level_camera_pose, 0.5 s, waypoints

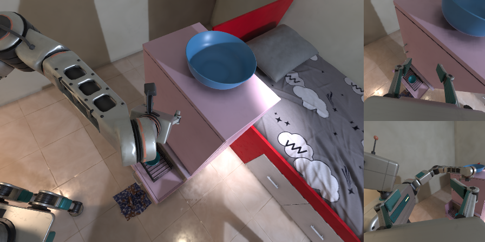R -375 187 -281, -11 7 99, 99 2 10, 144. L 11 515 297, 20 71 67, 96 -1 -28, 79. Camera 1612, 12 88 45, 99 -14 0
R406547180489507599599502510144 L503629324520571567596499472079

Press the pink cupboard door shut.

L494623314519572567596500473090
